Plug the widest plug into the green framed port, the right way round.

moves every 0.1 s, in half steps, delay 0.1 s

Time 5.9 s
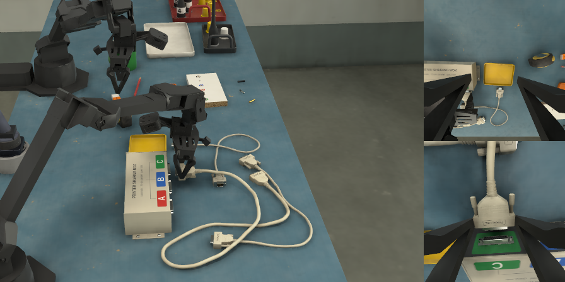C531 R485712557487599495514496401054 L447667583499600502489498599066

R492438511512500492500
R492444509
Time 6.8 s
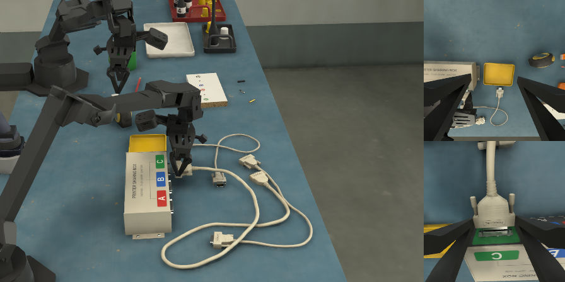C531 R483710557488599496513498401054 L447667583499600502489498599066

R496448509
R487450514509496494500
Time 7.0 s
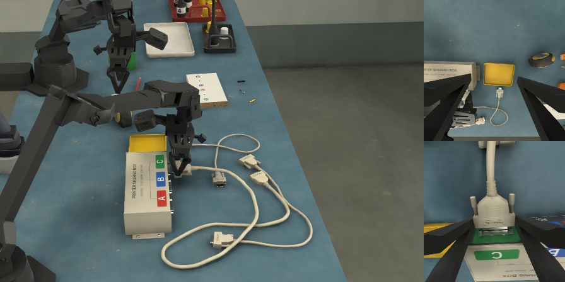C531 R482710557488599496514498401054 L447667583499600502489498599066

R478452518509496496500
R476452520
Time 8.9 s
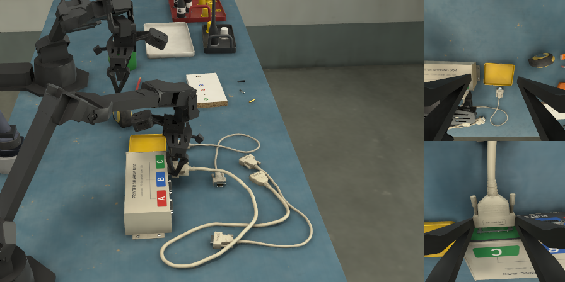C531 R481710557488599496512497401054 L447667583499600502489498599066

R407474547
R434472538507488507500
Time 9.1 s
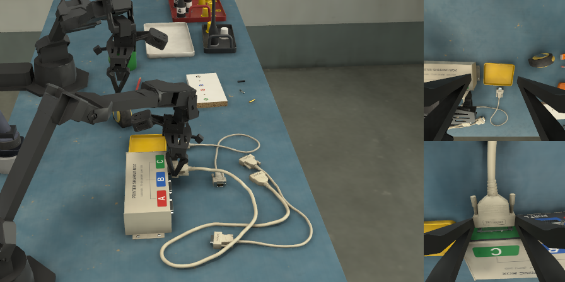C531 R480710557488599496513497401054 L447667583499600502489498599066

R466472528506492501500
R503478505505500497500 L498476502494500497500
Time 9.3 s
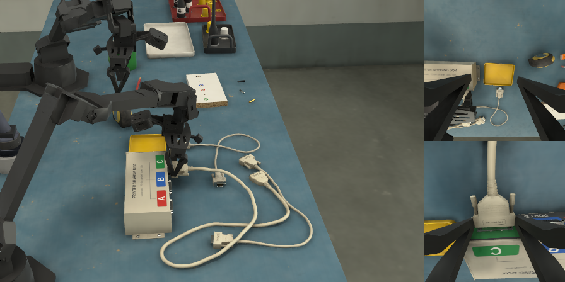C531 R480710557488599496514498401054 L447667583499600502489498599066

hold
hold
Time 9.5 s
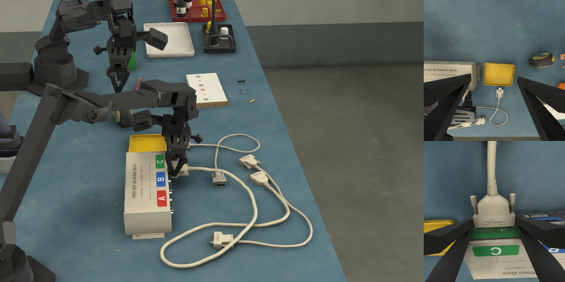C531 R480710557488599496514498401054 L447668583499600502489498599066

hold
L497466504
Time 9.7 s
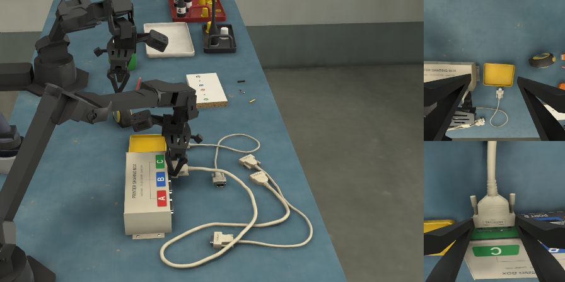C531 R480710557488599496514498401054 L447668583498600503489497599066

R488478512504494501500 L497466504
R457478524505482507500
R441480531506476509500
R439480531506474509500
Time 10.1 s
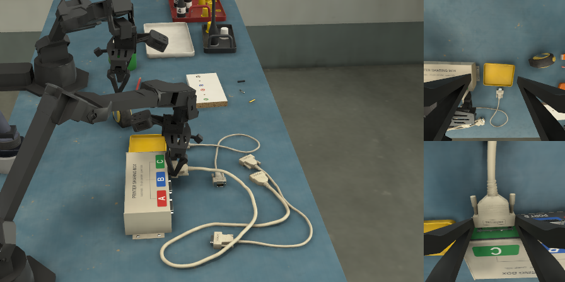C531 R480710557488599496514498401054 L447668583498600503489497599066

R439480533504482509500
R437480533504492509500
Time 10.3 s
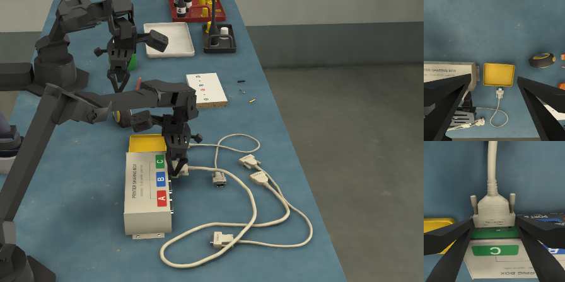C531 R480710557488599496517498401054 L447668583498600502489497599066

R430482535502496511500
R421482538502494513500
R412484542503492515500
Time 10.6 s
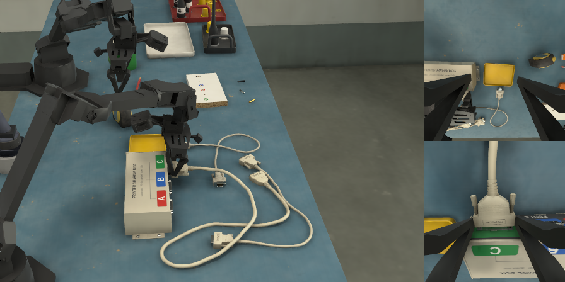C531 R480710557488599496517498401054 L447668583498600502489497599066

R406486545503488515500
R419486539504488513500
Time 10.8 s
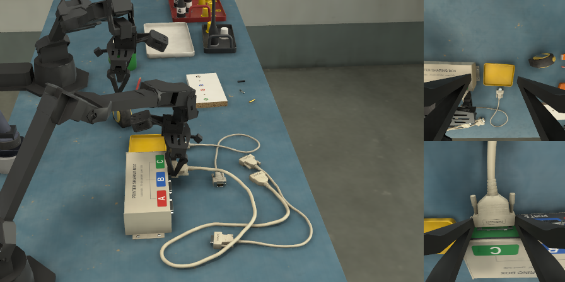C531 R480710557488599496516498401054 L447668583498600502489497599066

R450484529503492507500
R474482517504496503500
R494478509504498499500
R503478507505500497500
R503478505
hold
hold
R516474499503502493500
R525472495504504491500
R530472494
hold
R517474497503502493500
R504478503505500497500
R501478504
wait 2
R501478504505500497512
hold
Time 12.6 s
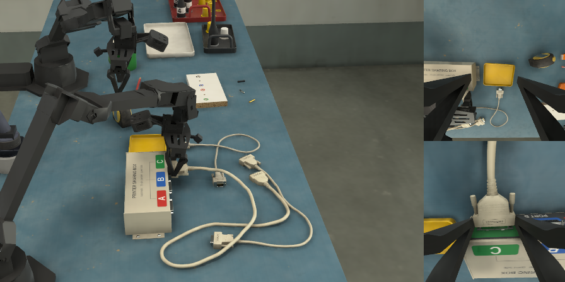C531 R480710557488599496516498401054 L447668583498600502489497599066

hold
hold
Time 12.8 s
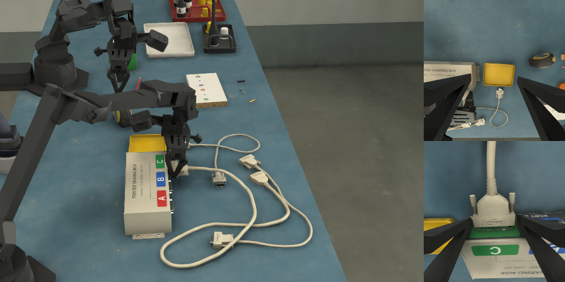C531 R480710557488599496516498401066 L447668583498600502489497599066

R505462505505500495500
R509436506507500493500
R513406507510500492500
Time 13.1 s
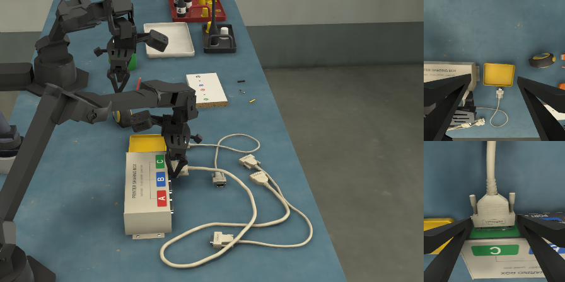C531 R480710557488599496516498401066 L447668583498600502489497599066

R517378505
R522364504508502491500
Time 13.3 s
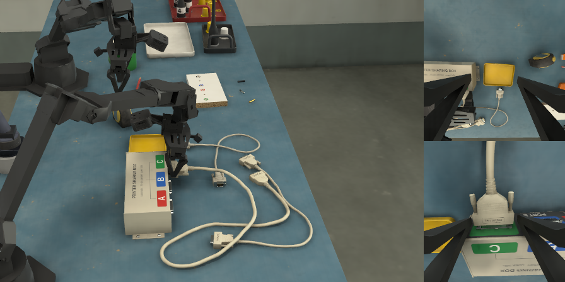C531 R480709556487599495516497401066 L447668583498600502489497599066

R524372503505502495500
R522388502502502498500
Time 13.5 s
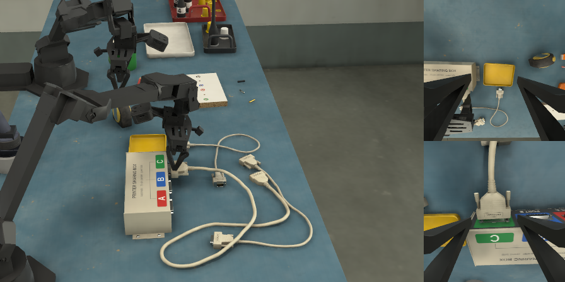C531 R481703557487599495516497401066 L447668583498600502489497599066

R520402502
R516428501
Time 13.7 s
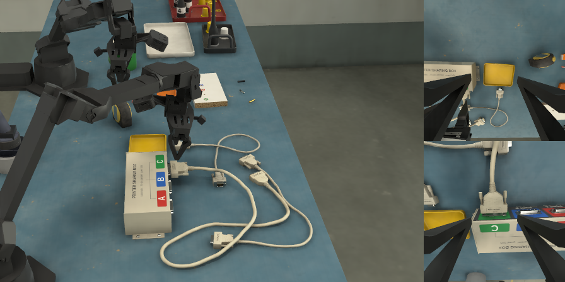C531 R482695557487599495516497401066 L447668583498600502489497599066

hold
hold
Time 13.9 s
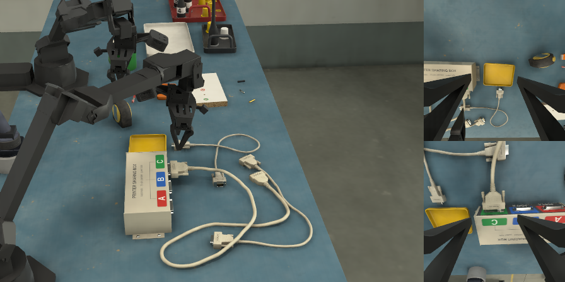C531 R484689557487599495515497401066 L447668583498600502489497599066

hold
hold
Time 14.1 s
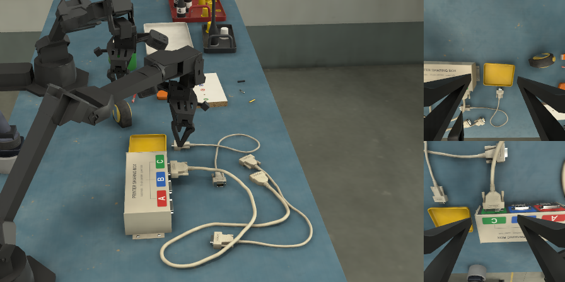C531 R484688557487599495515497401066 L447668583498600502489497599066

hold
hold
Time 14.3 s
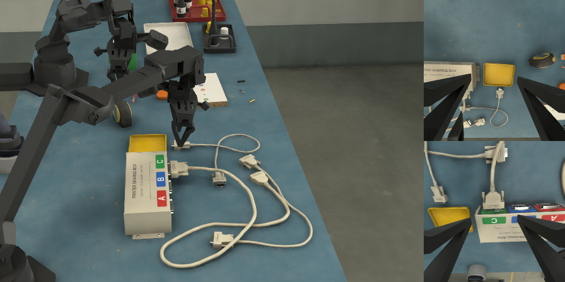C531 R484687557487599495515497401066 L447668583498600502489497599066

hold
hold
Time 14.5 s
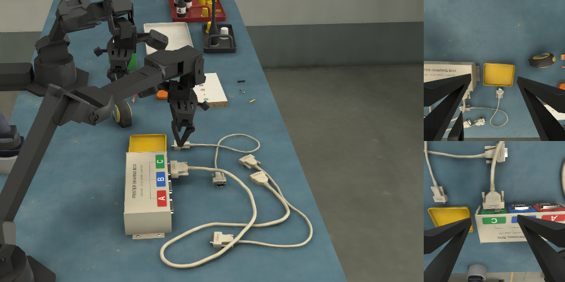C531 R484687557487599495515497401066 L447668583498600502489497599066

hold
hold
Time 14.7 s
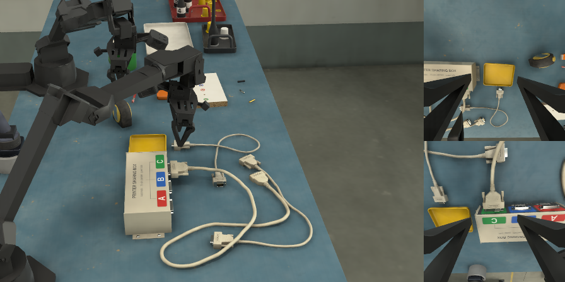C531 R484687557487599495515497401066 L447668583498600502489497599066

hold
hold
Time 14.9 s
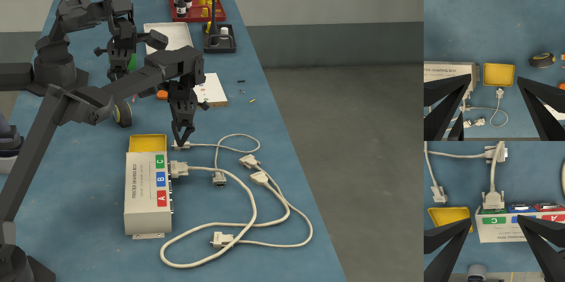C531 R484687557487599495515497401066 L447668583498600502489497599066

done
